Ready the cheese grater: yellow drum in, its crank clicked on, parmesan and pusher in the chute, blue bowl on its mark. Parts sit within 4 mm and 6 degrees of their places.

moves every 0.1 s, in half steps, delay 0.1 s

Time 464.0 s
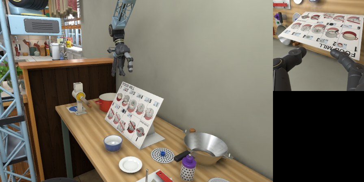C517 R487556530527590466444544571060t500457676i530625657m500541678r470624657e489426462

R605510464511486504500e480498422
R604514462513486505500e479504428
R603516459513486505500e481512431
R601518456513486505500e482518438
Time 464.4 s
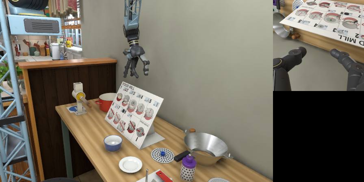C517 R510558523526594476435535568060t500457676i530625657m500541678r470624657e485425446

R599524456513486505500e484526441
R598528455513486505500e485530448
R596532452511486504500e488538453
R593536449511486504500e489546455
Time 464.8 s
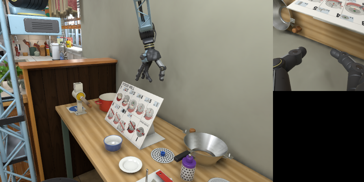C517 R532563513523596487427526563060t500457676i530625657m500541678r470625657e481430434

R590540448513486505500e490554458
R587544445513486505500e490558462
R581550442513486505500e494568470
R576556443511486504500e491576471
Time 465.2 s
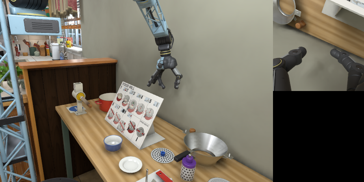C517 R552571502519598497420517557060t500457676i530625657m500541678r470625657e480441425

R573560442511486504500e493584478
R566566441513486505500e493592485
R561572439513486505500e491596490
R554580441511486504500e496600505
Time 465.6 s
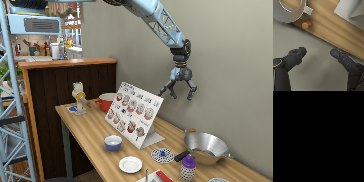C517 R568583489514599508413509549060t500457676i530625657m500541678r470624657e478459421

R545582446511488504500e495598513
R537580452509490503500e496592522
R526576463506492502500e498580529
R518568475504496501500
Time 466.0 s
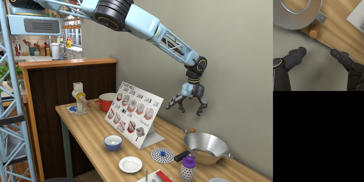C517 R579600477509598517409501541060t500457676i530625657m500541678r470624657e477480424

R510558491
R504542501501500498500
R500522504
R499508502
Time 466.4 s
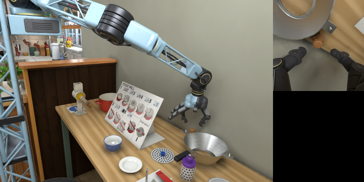C517 R582613473507598520408499539060t500457676i530625657m500541678r470624657e478491430

R499500502498500499500
hold
hold
Re503492503
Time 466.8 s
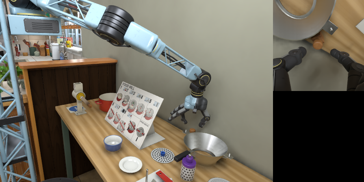C517 R582614473508598519408500539060t500457676i530625657m500541678r470624657e478492430

Re510480508
Re515472512
Re513474511
Re513476511
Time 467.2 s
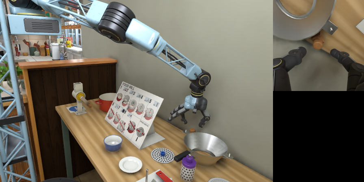C517 R582614473508598519408500539060t500457676i530625657m500541678r470624657e479488432

R499502502t500502500m500498500e513480516
R504518506t500506500m500494500
R507536511500502500500t500509500m500491500
R506550513t500511500m500489500
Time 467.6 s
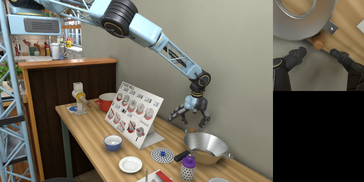C517 R582615473508598519408500539057t500459676i530625657m500539679r470624657e482485435

R507550511t500512500m500488500
R501542509t500512500m500488500
R502530505t500504499i500499501m500494498r500499501
R503514503t500511496i500495505m500483494r500495504
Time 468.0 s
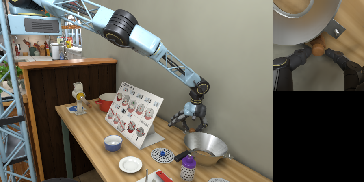C517 R583625476508598519408500540030t500472676i530625657m500525679r470624657e482495443

Rt500519493i500493506m500471488r500493506
Rt500524490i500493506m500465484r500492506
Ri500492506r500492506
Rt500523491i500492506r500492506
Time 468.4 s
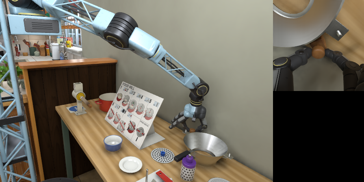C517 R583627476508598519408500540026t500474675i530619662m500523677r470618662e482497445

Ri500492506r500492505
Ri500492505r500492505
Ri500492505r500492505
Ri500494504r500492505
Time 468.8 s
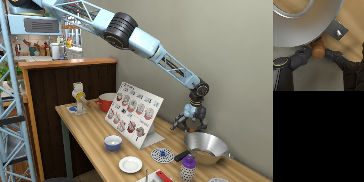C517 R583627476508598519408500540026t500474675i530609669m500523677r470608669e482497445

Ri500494504r500492504
R500498500i500496502r500491504
R500482500i500499500
R497460503
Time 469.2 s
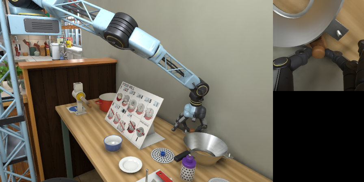C517 R583627476508598519408500540026t500474675i530602674m500523677r470598674e482496445

R489436513500504500500i500498501
R478420526500508500500
R467412537500514500500
R457410546502520501500
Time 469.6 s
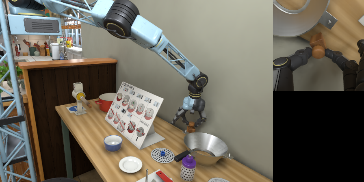C517 R581615479509598518410501543026t500474675i530600674m500523677r470595676e483482437

R450414548501528503500
R446418548501532503500
R443424549501534503500
R440428548499536502500
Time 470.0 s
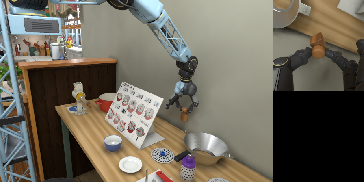C517 R571597489513598517420501559026t500474675i530599675m500523677r470595676e484455433

R438432547499536502500e499380542
R435432550501536503500
R431436549501536503500
R430438551500536500500
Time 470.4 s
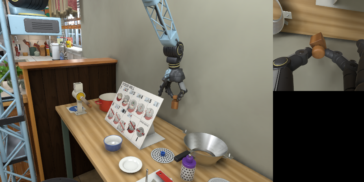C517 R557582499517598513439500579026t500474675i530599675m500523677r470595676e484428442

R426442551499536502500
R423444553499536502500
R425448547499534502500
R428454544499532502500e468422605
